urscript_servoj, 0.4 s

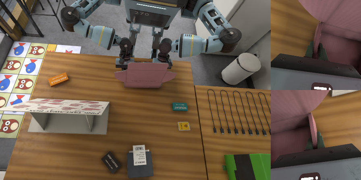R joints 118 32 -109 121 38 -72 93, 516 -88 32, 61 11 -79, 18 -98 0, 9. L joints 127 32 -113 126 -125 78 -69, 471 128 41, 45 6 -89, 17 -99 2, 18. Torso joints 357. Base. Camera 984 -17 889, -42 1 -91, -15 99 8
servoj([2.0639, 0.5605, -1.9009, 2.1198, 0.6591, -1.2602, 1.6232]) # right
rq_move(234) # right
servoj([2.2095, 0.5651, -1.9658, 2.2003, -2.1730, 1.3701, -1.2019]) # left
rq_move(214) # left
set_torso([0.357])
set_base([0.000, 0.000, 0.0000])

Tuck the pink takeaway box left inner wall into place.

servoj([2.0534, 0.5609, -1.9111, 2.1207, 0.6220, -1.2571, 1.6317]) # right
rq_move(244) # right
servoj([2.2112, 0.5540, -1.9697, 2.1889, -2.1586, 1.3827, -1.2134]) # left
rq_move(255) # left
set_base([0.000, 0.000, -0.0001])
